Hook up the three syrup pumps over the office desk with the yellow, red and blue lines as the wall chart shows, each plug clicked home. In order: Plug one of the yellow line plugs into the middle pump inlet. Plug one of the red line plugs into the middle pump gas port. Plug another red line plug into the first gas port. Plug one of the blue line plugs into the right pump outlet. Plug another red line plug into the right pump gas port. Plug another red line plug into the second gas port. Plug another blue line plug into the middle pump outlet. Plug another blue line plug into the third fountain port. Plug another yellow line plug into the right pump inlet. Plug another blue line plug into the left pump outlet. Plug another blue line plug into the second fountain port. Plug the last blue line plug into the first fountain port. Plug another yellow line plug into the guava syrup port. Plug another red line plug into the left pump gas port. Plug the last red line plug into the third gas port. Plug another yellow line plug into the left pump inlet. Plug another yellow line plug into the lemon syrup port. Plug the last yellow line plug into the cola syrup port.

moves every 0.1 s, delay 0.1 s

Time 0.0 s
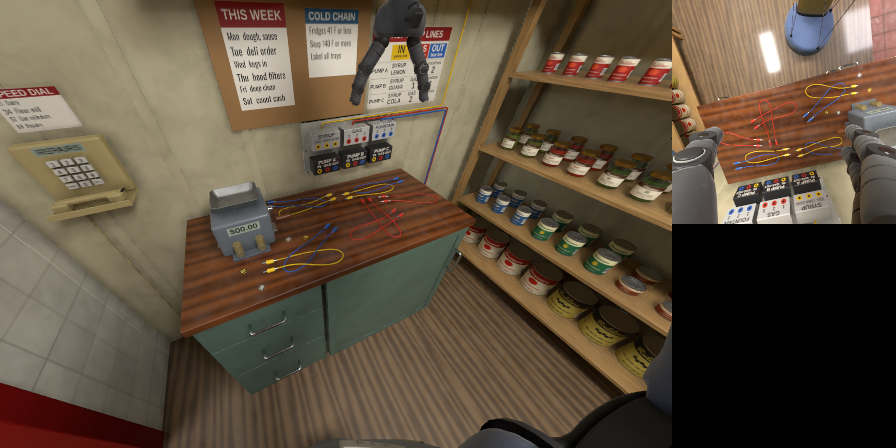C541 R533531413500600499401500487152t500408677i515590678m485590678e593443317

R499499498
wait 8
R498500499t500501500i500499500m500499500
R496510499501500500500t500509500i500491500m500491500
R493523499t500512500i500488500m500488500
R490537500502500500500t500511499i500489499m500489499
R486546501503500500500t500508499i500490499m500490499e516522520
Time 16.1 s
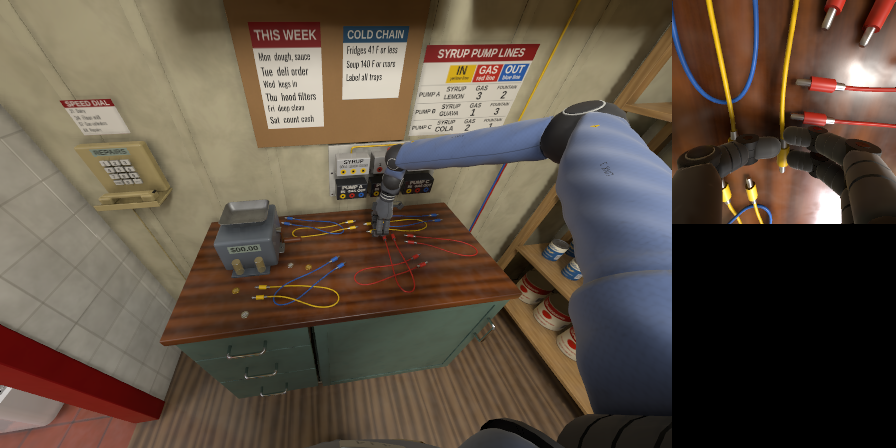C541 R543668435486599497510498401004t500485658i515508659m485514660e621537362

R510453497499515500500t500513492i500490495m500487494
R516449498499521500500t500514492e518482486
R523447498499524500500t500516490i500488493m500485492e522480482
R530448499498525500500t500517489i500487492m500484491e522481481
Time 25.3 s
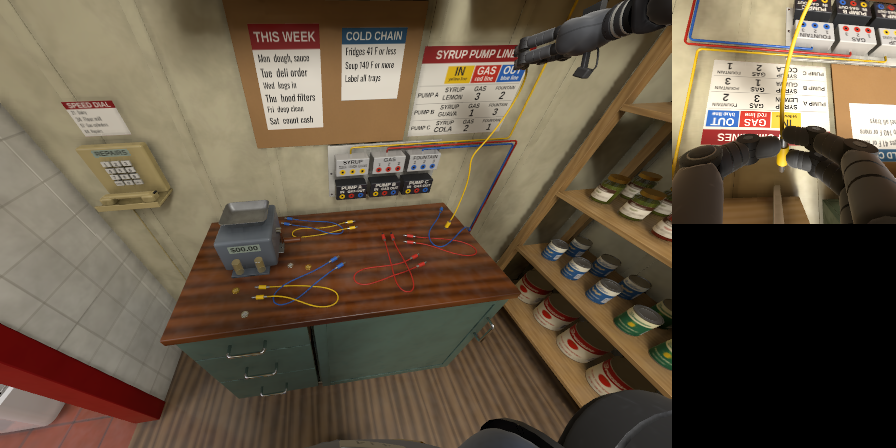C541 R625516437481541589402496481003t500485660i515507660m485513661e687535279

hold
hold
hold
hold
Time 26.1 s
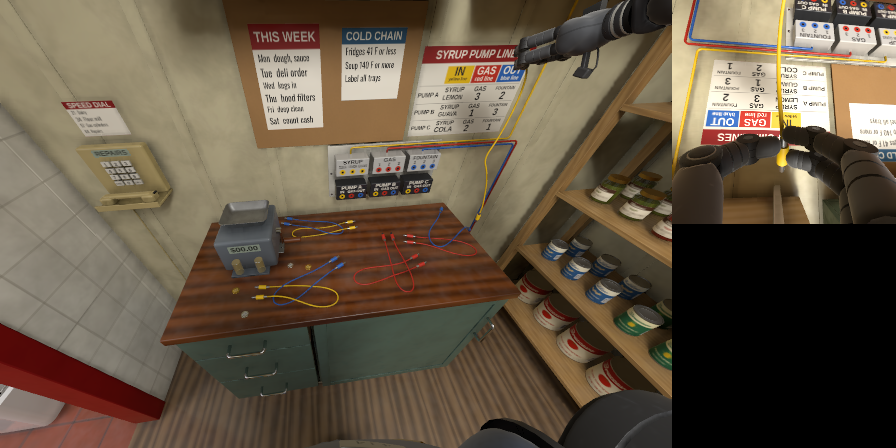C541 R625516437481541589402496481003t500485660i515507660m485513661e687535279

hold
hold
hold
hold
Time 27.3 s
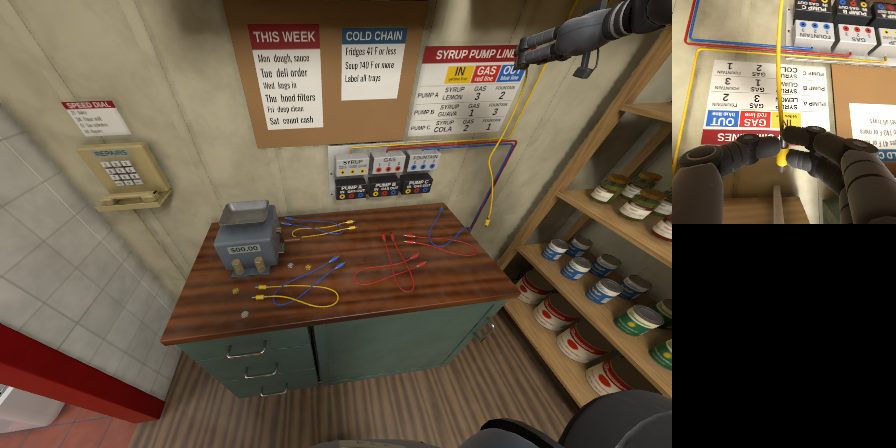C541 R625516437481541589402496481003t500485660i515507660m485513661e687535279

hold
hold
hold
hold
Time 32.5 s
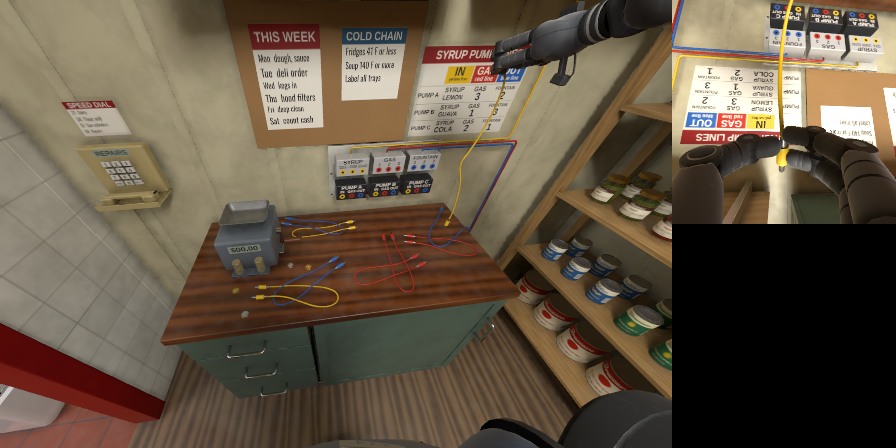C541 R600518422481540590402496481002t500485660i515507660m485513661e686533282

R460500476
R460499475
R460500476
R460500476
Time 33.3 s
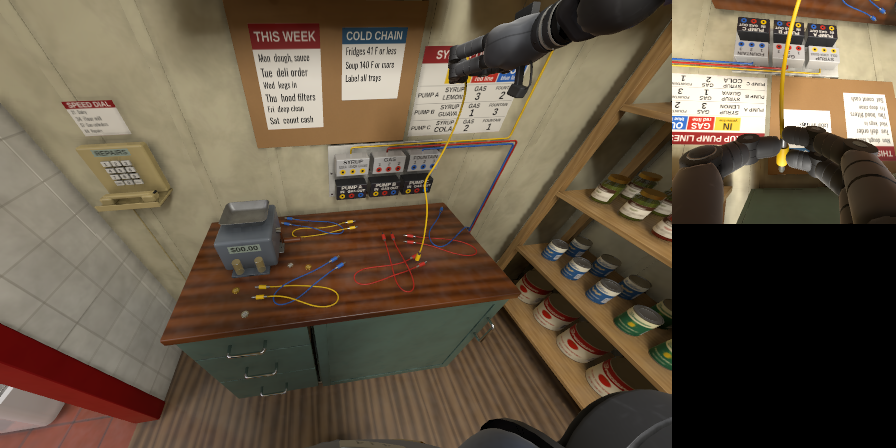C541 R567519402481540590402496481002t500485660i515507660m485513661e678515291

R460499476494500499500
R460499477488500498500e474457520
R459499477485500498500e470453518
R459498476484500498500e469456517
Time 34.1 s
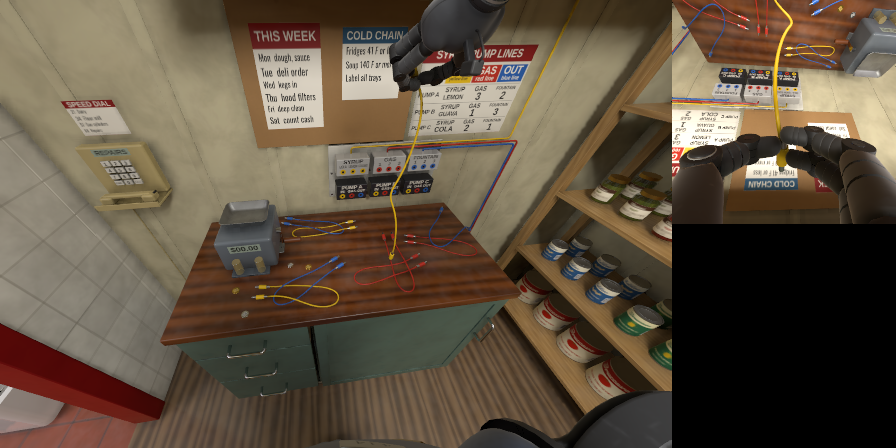C541 R534520382484570570402495483001t500485660i515505659m485513661e650472300

R460501477485499498500e466463500
R460504480486499498500e467475511
R461510483488499499500e468477508
R465517487491500499500e472478502
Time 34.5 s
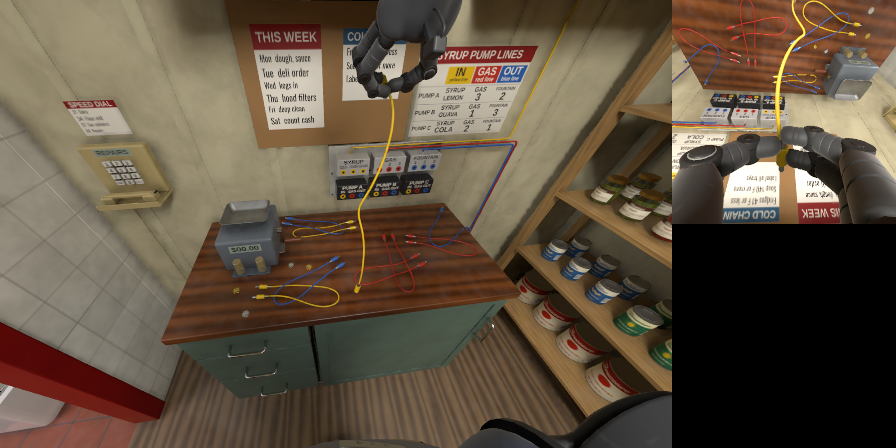C541 R517523373486582555401494484001t500485660i515504659m485513661e634456302

R479526496500500500500e487493505
R494534507508499502500e505512512
R506537515513499503500e516522515
R512537519515499503500e517525516
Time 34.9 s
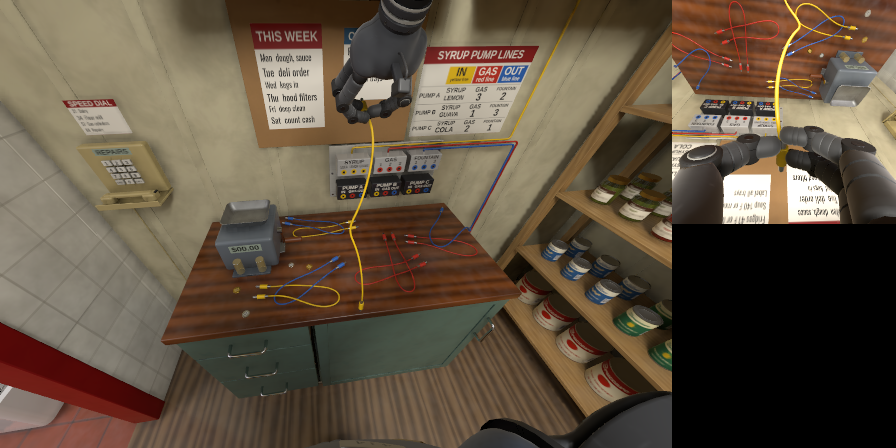C540 R513537376486578561401495484001t500485660i515504659m485513661e631456306

R512536521513500502500e516526519
R510536521509500501500e514527521
R509535521506500501500e514529520
R510535522505500501500e516531520
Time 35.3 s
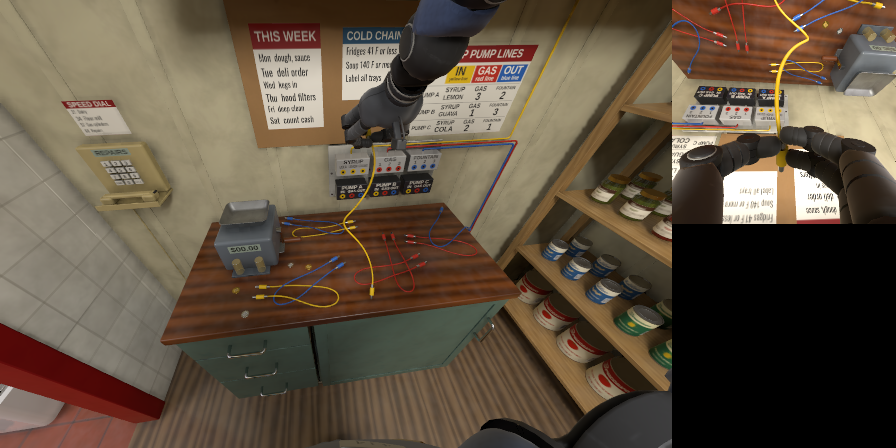C541 R518553386484568571402495483001t500485660i515504658m485513661e634466314

R511535522502500500500e516532519
R511534522498500500500t500520487i500488493m500482490e516532517
R510532521494500499500t500520486e516535518
R509529520490500498500t500517489i500490495m500484492e514534518
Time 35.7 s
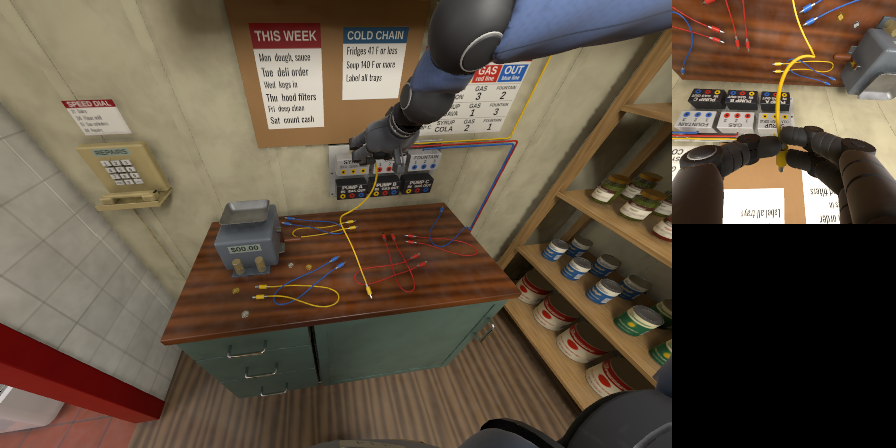C541 R523568396484570569402495483001t500485660i515504659m485513661e638478323

R509530521488500498500t500516489i500491495m500485492e510529515
R509530522487500498500t500518488i500489494m500484491e506523513
R510532522487500498500t500516489i500491494m500485492e502520514
R512533523487500497500t500518488i500489493m500484491e499520516
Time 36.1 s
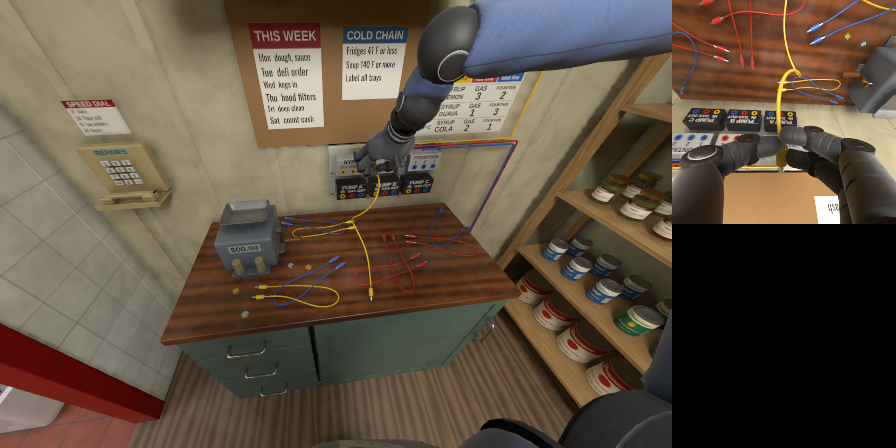C541 R527581404486582556401494484001t500485661i515504659m485513661e639485328

R513532523487500497500i500490494e496518516
R515533523487501497500t500517489i500491494m500485492e494517516
R517531522487501497500e495516515
R521530520488500497500t500518487i500489493m500484491e496516514
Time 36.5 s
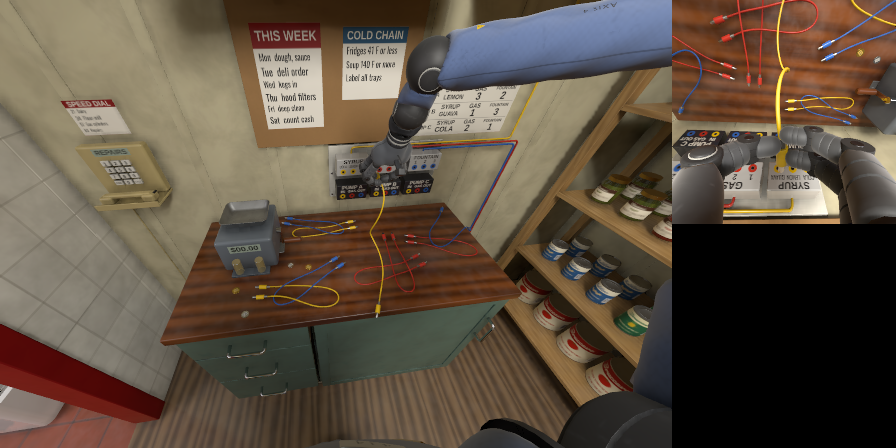C541 R534596414490592539401496485001t500485661i515504659m485513662e637492334

R524527518489500497500t500520486i500488492m500482490e497515512
R527526517489501497500t500518487i500489493m500484491e497515511
R523528519490501497500t500520486i500488492m500482490e491515515
R514530522491500497500t500522484i500486491m500481489e483514521
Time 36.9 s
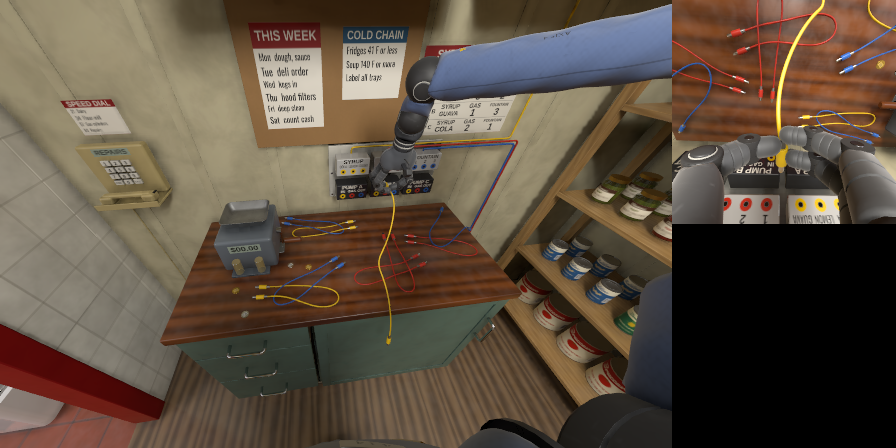C541 R546611423494598520401497487001t500485661i515504659m485513661e633499342

R505533524493500498500t500520486i500488492m500482490e478515524
R501534525497500498500t500517489i500490494m500485492
R498534525
R497533525t500518487i500489493m500483491
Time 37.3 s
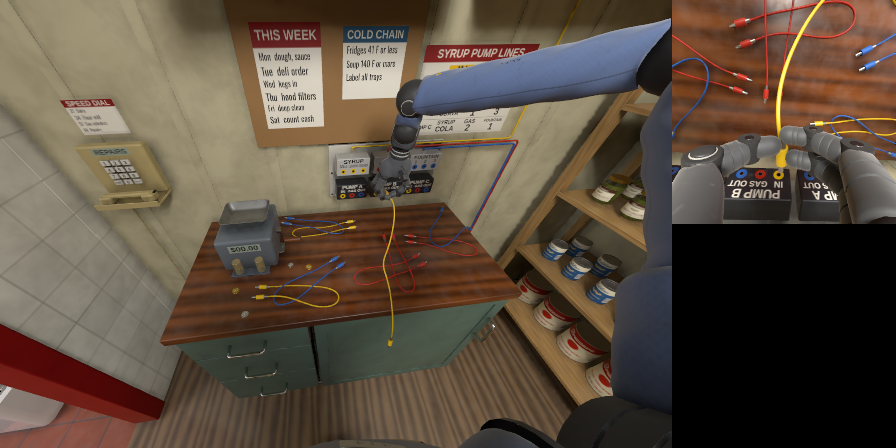C541 R548624433497599513401498487001t500485661i515504659m485513661e627504349

R496533525502500499500t500520486i500488492m500482490
R496531526502500498500t500522484i500486491m500481489
R495523523e486526517
R495512519e492524512
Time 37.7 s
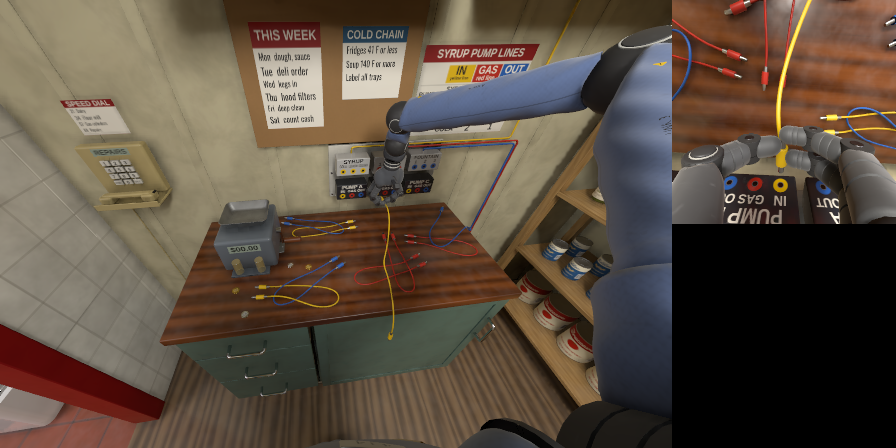C541 R546640445498599513401500486000t500486661i515504659m485513661e617515359

R498504511
hold
hold
hold
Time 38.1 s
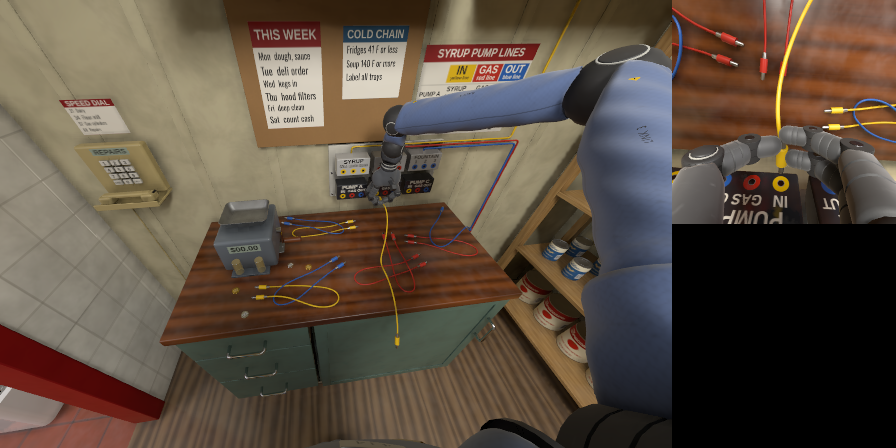C541 R546642449498599514401500486000t500486661i515504659m485513661e616518360

hold
hold
hold
R499498499
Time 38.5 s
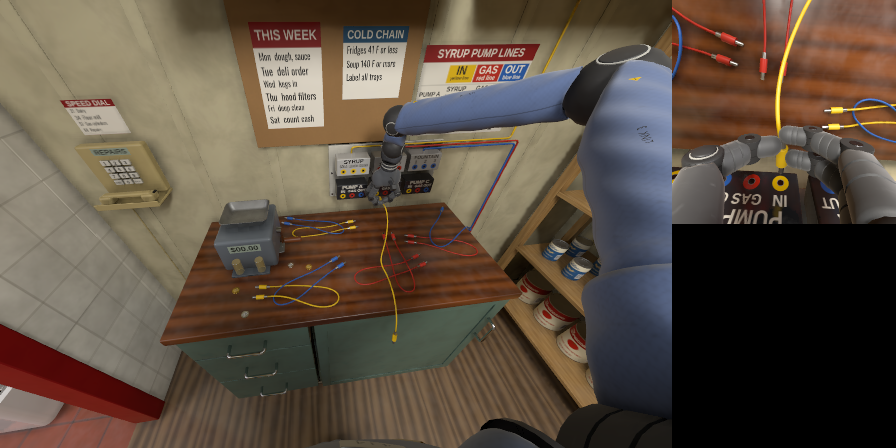C541 R546642449498599514401500486000t500486661i515504660m485513661e616518360

hold
hold
hold
hold
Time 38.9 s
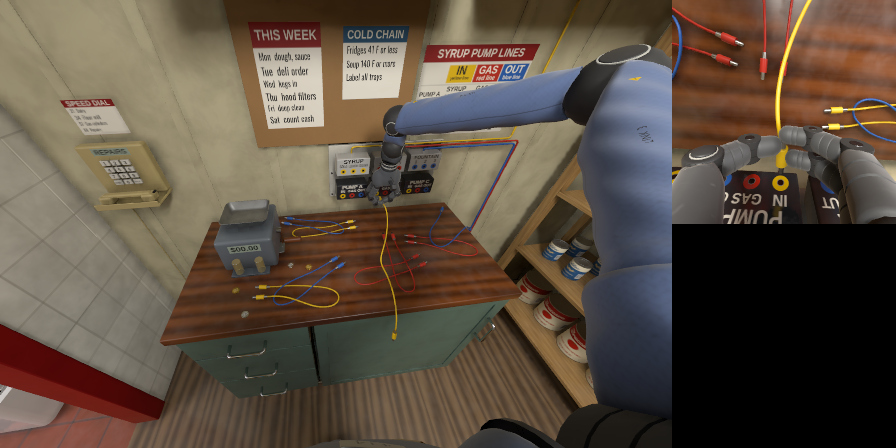C541 R546642449498599514401500486000t500486661i515504659m485513661e616518360

hold
R498498501499500500500
R498498503
R498499504499500500500
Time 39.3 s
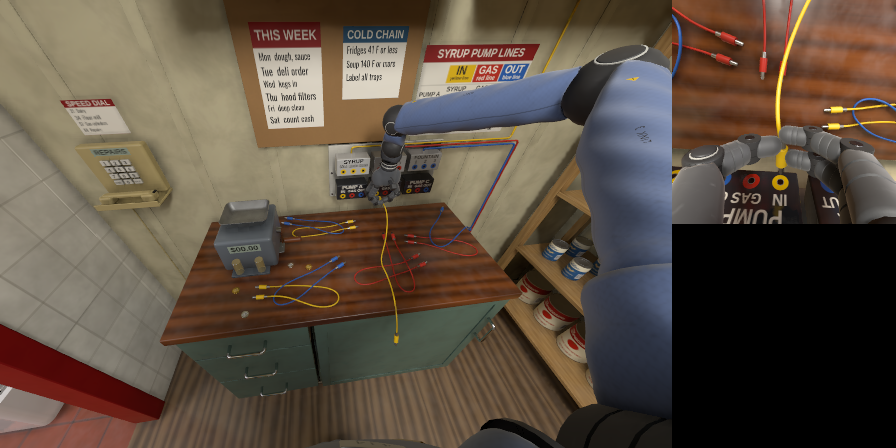C541 R546642449498599513401500486000t500486661i515504659m485513661e616518361

R498499504499499500500
R498499504498499499500
R498498504
R498499504
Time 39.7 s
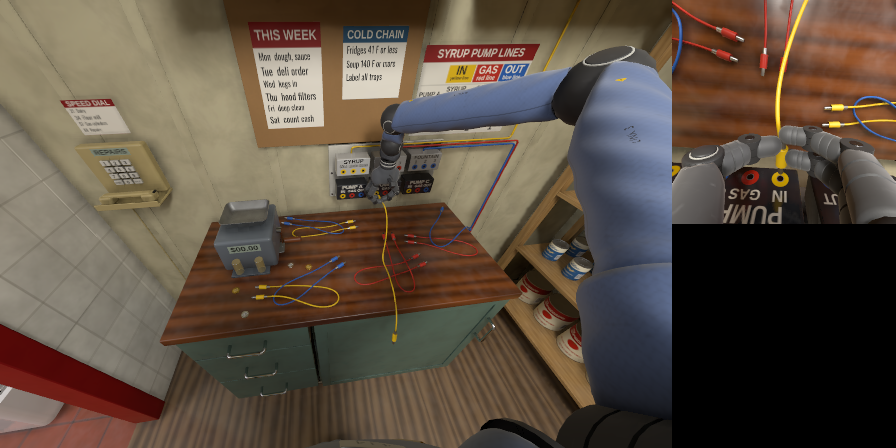C541 R545642452499599511401500486000t500486661i515503659m485512661e613519362

R499499504499499500500
R499499504
R498498504
R498498504
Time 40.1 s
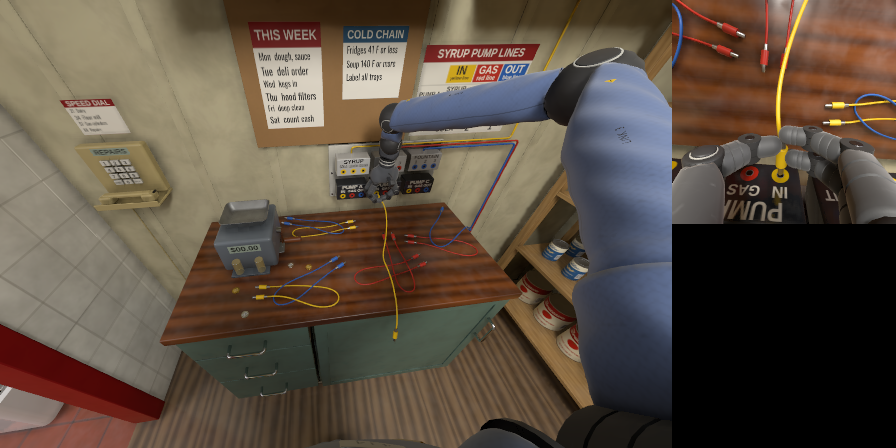C541 R545642454498600510401500485000t500486661i515503659m485512661e610519364

R498498503
R498498503
R498498504
R498497504
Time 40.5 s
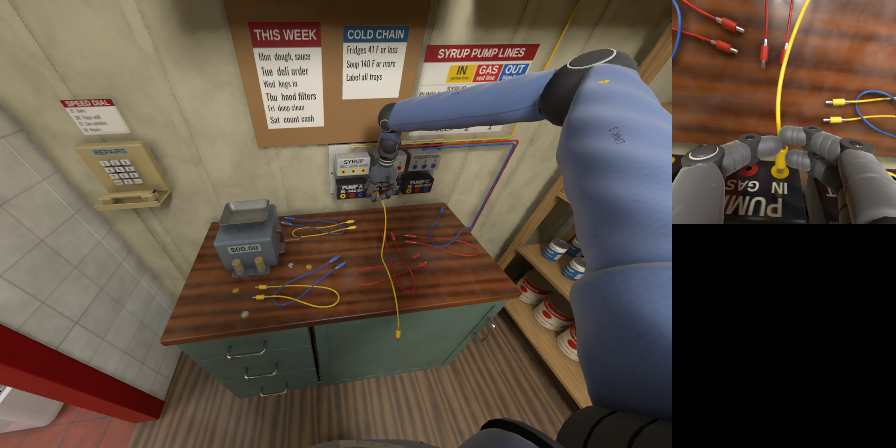C541 R545642456499600510401500485000t500486661i515503659m485512661e609520364

R498497505
R498498506
R498497505
R498497506
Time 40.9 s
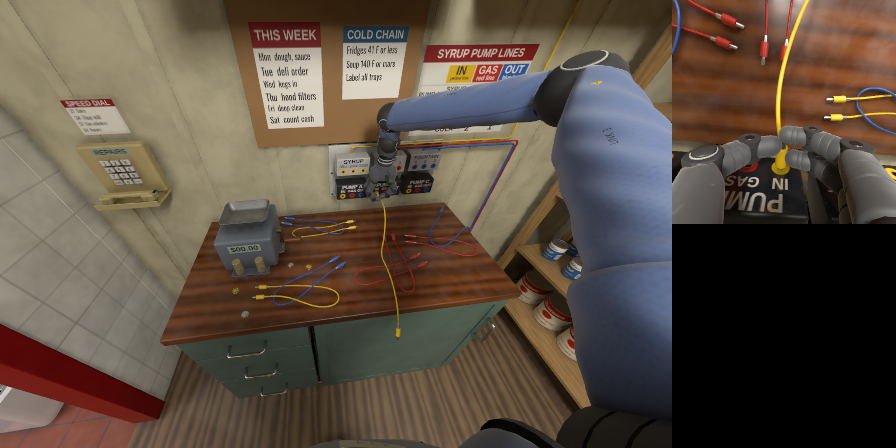C541 R545642458499600509401500485000t500486661i515504659m485512661e607520366

R498497507
hold
R498497502
R499497501
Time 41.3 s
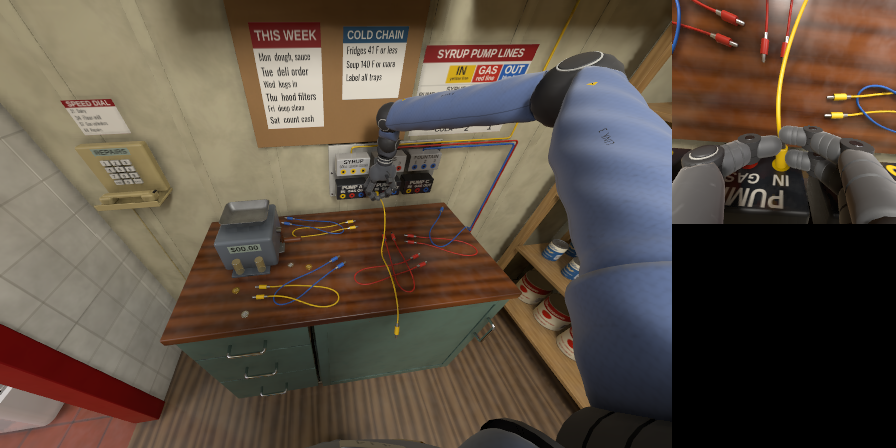C541 R544642459499600509401500485000t500486661i515504659m485512661e606521366

hold
hold
R498497501
hold
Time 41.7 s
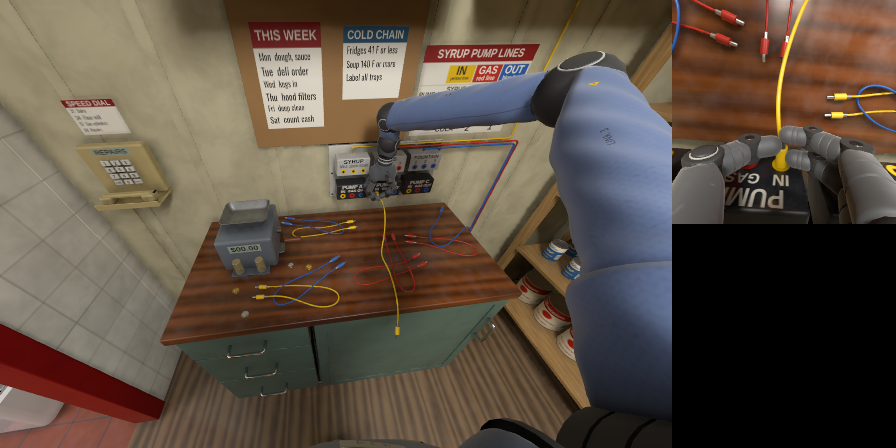C541 R544642459499600510401500485000t500486661i515504659m485512661e606520366

hold
hold
hold
hold
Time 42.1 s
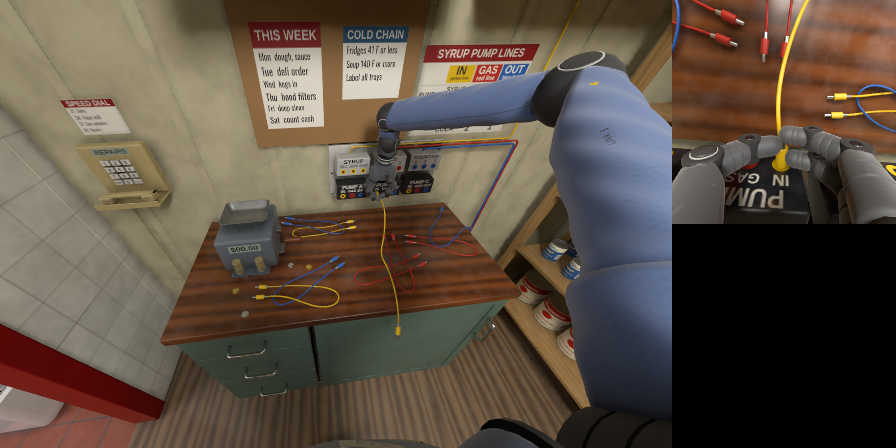C541 R544642459499600510401500485000t500486661i515504659m485512661e606520366

hold
hold
hold
hold
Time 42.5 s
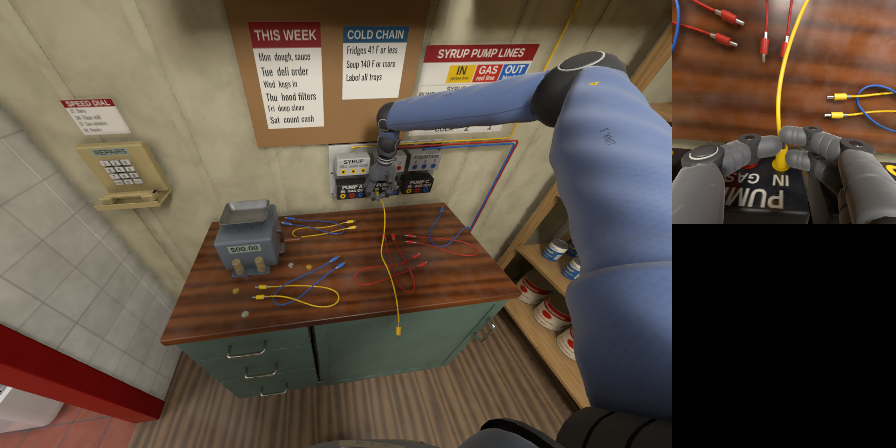C541 R544642459499600510401500485000t500486661i515504659m485512661e606520366

hold
hold
hold
R499498499
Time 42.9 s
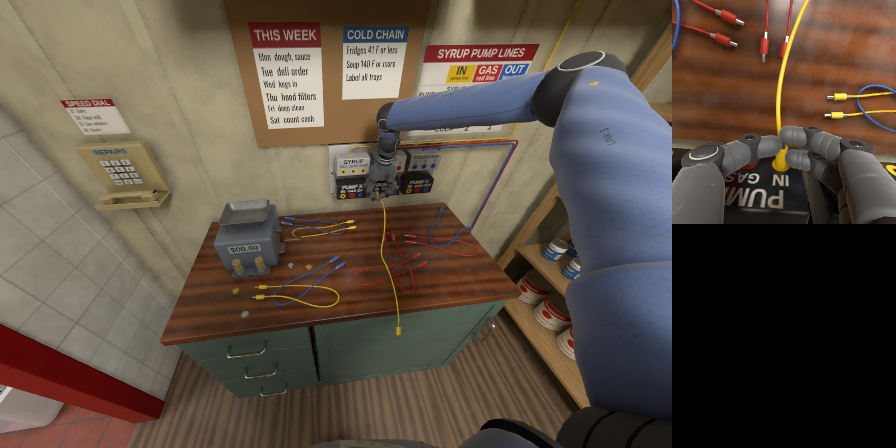C541 R544642459499600510401500485000t500486661i515504659m485512661e606520366

hold
hold
hold
hold
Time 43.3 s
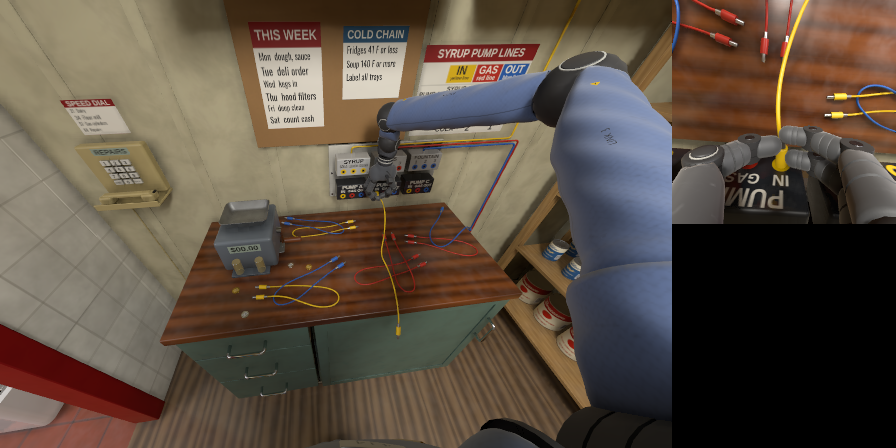C541 R544642458499600510401500485000t500486661i515504659m485512661e607520365

R499498498
hold
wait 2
Rt500521485i500488492
Rt500512491i500497496m500491494
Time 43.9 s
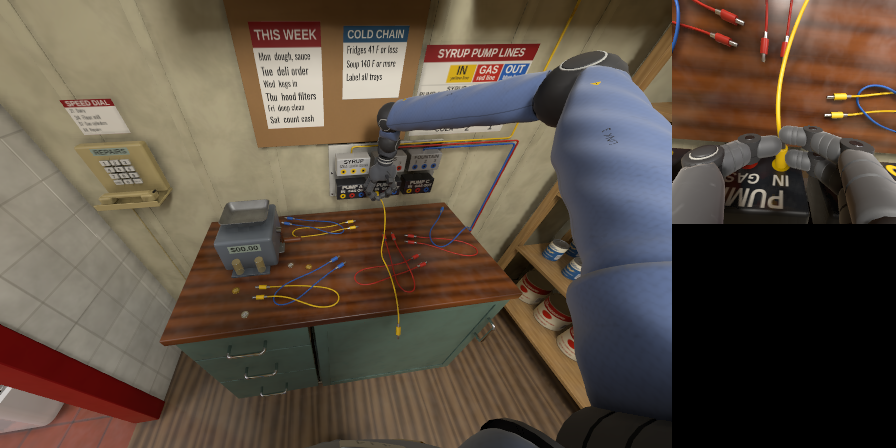C541 R544642458499599510401500485000t500486661i515504659m485512661e607520365

Rt500498497i500511499m500503497
Rt500492498i500516501m500509499
Rt500491498i500516501m500509499
Ri500510501
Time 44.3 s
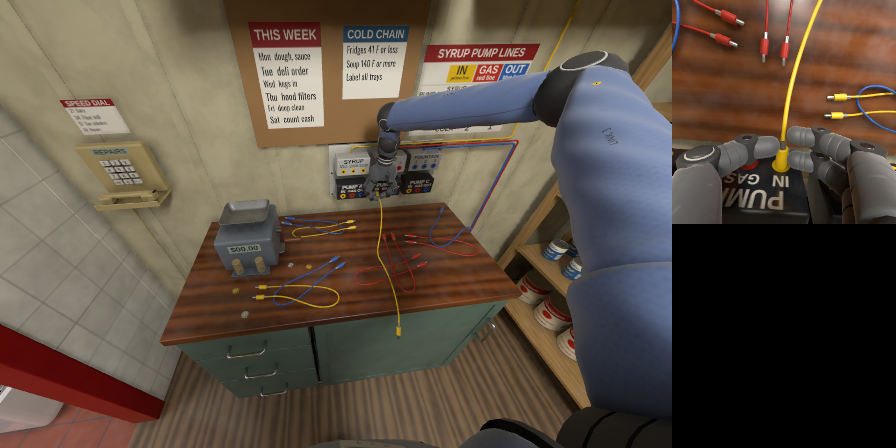C541 R544642458499600510401500485016t500480659i515518660m485519660e607520365

Rt500498499i500503500
hold
R499494498t500501500
R500484493
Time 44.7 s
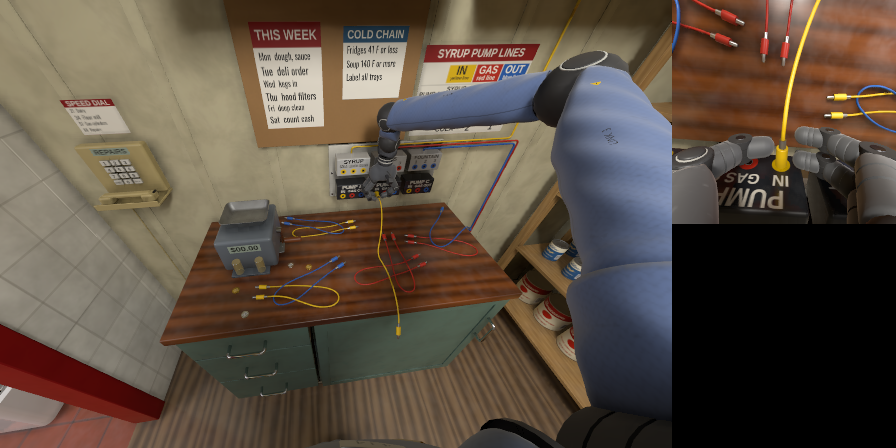C541 R545642458499600510401500485021t500477658i515521660m485521660e607520365

R502476482m500499500
R507475465500501500500
R513481451500502501500e539490477
R521488443500502502500e550495470
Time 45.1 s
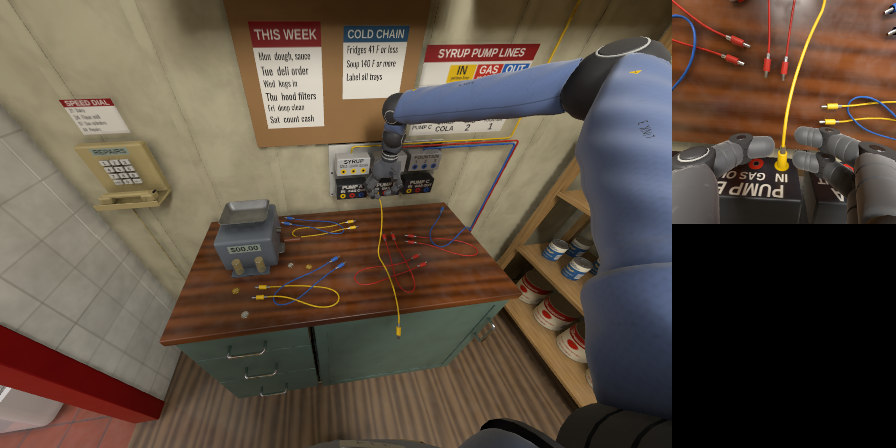C541 R547634448498599511401500486020t500478658i515521660m485521660e615516360

R527499442500503503500e553505468
R528514445500503503500e550513469
R524529455500503502500
R516547471500502502500
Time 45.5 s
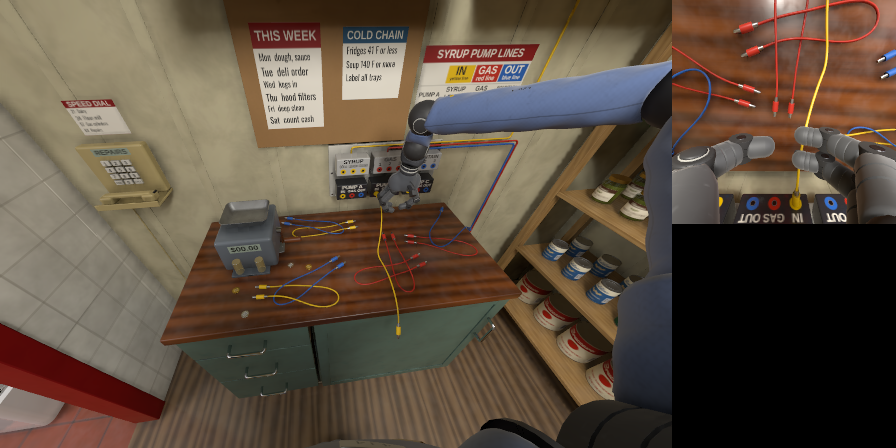C541 R557636425495599513401497489020t500478658i515521660m485521660e636516347

R508558486500502502500e512534500
R502558497500502502500e503532506
R499549502500502502500e499528508
R499536502e500525506
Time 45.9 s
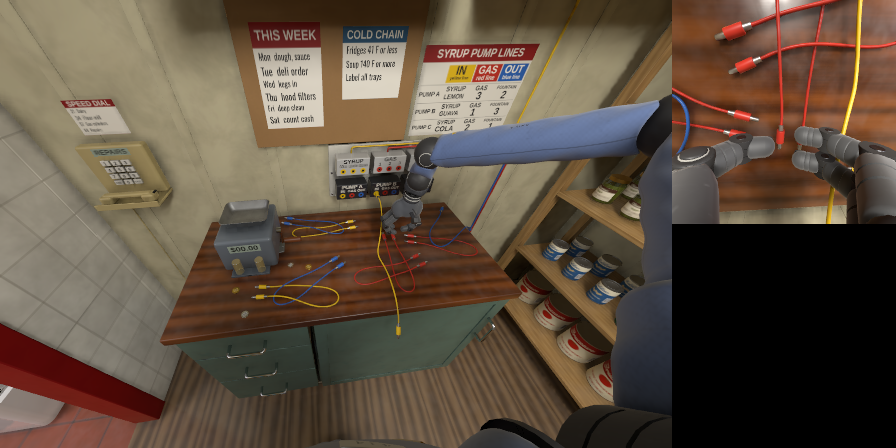C541 R561662420493599513400494493020t500478658i515521660m485521660e642531346

R499522501e502522503
R500510499
hold
hold
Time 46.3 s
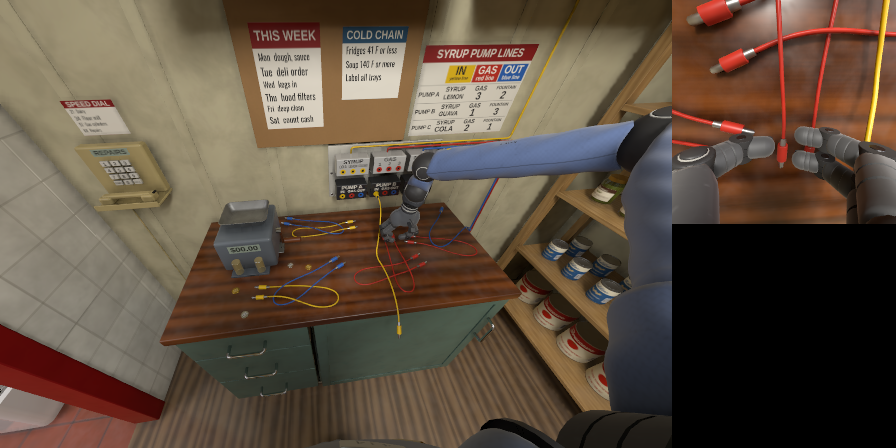C541 R561669421492599513400493493020t500478658i515521660m485521660e643536347

hold
hold
hold
R500498500
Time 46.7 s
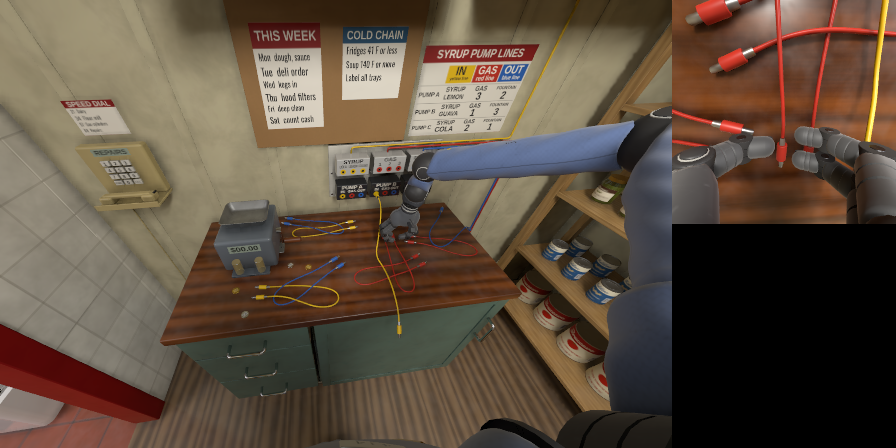C541 R561669421492599513400493493020t500478658i515521660m485521660e643536347

hold
hold
hold
R499500501
